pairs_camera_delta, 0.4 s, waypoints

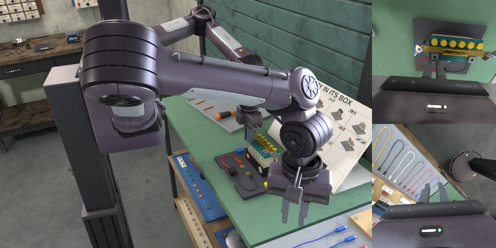R 219 191 648, 8 85 53, -94 -12 33, 21. L 234 53 1189, 7 85 52, 33 47 -82, 9. Base. Camera 814, -8 -85 -52

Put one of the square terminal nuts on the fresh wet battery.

R: position x=+0 y=-1 z=+1 rotation rx=-0.2 ry=+0.5 rz=-0.2 | L: position x=+2 y=+0 z=+0 rotation rx=+0.1 ry=-0.1 rz=-0.3 grip=+12 | base forward=+0 left=+0 turn_left=+0.0
